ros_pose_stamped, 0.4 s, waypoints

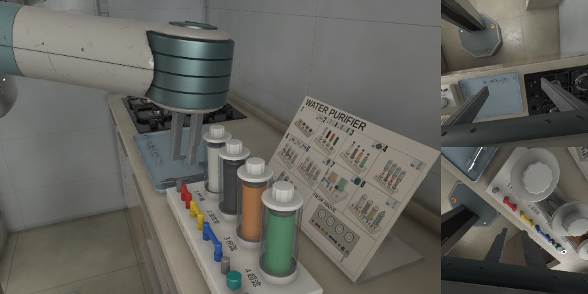R 471 -216 195, -21 -16 -96, 58 -81 1, 35. L 381 415 452, 0 0 -100, 0 100 0, 128. Base. Camera 296 -907 532, 33 85 -40, 93 -36 -1
right_pose: {position: {x: 0.4707, y: -0.2157, z: 0.1951}, orientation: {x: 0.944, y: 0.301, z: -0.127, w: 0.044}}
right_gripper: {position: 0.0354}
left_pose: {position: {x: 0.3812, y: 0.4152, z: 0.4517}, orientation: {x: 0.001, y: -1.000, z: 0.000, w: 0.001}}
left_gripper: {position: 0.1280}
base: {forward: 0.0000, left: 0.0000, turn_left: 0.000}

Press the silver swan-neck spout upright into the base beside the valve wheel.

right_pose: {position: {x: 0.4810, y: -0.0599, z: 0.1381}, orientation: {x: 0.987, y: 0.066, z: -0.146, w: 0.010}}
left_pose: {position: {x: 0.3812, y: 0.4155, z: 0.4515}, orientation: {x: 0.001, y: -1.000, z: 0.000, w: 0.001}}
base: {forward: -0.0001, left: 0.0001, turn_left: 0.000}
